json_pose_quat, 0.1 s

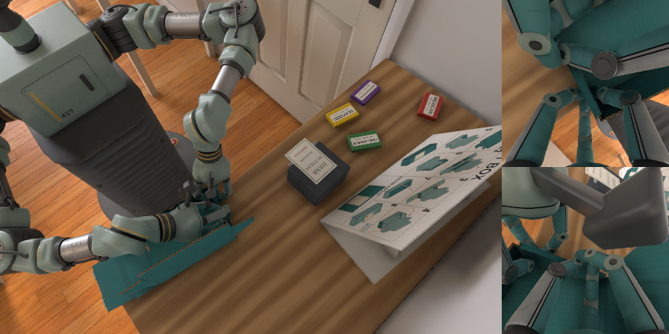R 616 113 71, 21 76 -61, 97 -24 4, 8, tips 0 4 140, 9 -14 140, 15 4 134. L 544 126 30, 23 -27 -94, -12 -96 24, 4, tips 0 17 146, 6 -4 145, -5 -4 145. Base. Camera 854 58 804, -37 23 -90, 65 76 -7
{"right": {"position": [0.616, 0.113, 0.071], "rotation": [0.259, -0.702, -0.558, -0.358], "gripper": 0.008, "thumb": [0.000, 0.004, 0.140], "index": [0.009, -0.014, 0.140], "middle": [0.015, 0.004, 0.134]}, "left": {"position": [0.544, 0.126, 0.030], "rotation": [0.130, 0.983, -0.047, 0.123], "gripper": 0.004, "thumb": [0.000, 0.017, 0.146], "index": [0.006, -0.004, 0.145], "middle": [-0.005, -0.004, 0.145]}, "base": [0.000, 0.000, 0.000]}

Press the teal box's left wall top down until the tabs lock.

{"right": {"position": [0.615, 0.112, 0.067], "rotation": [0.259, -0.703, -0.557, -0.357], "gripper": 0.000, "thumb": [0.000, -0.005, 0.146], "index": [0.003, -0.005, 0.139], "middle": [-0.004, 0.001, 0.146]}, "left": {"rotation": [0.130, 0.983, -0.046, 0.124], "gripper": 0.007, "thumb": [0.000, 0.000, 0.137], "index": [-0.015, 0.008, 0.129], "middle": [0.014, 0.008, 0.129]}}
